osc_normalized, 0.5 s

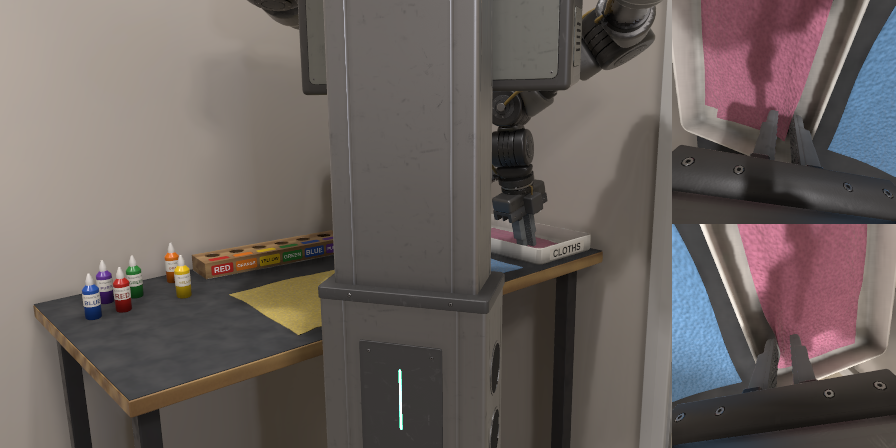R 512 -60 32, 22 -13 -97, 82 -51 26, 16. L 605 88 32, 22 -14 -97, -82 51 -26, 16. Base. Camera -952 -246 425, 90 37 -23, 37 -93 -4

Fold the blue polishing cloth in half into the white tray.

[-0.060, 0.037, 0.222, 0.014, 0.048, -0.005, 0.45, -0.064, 0.040, 0.228, 0.036, 0.046, 0.000, 0.45, 0.000, 0.000, 0.000]
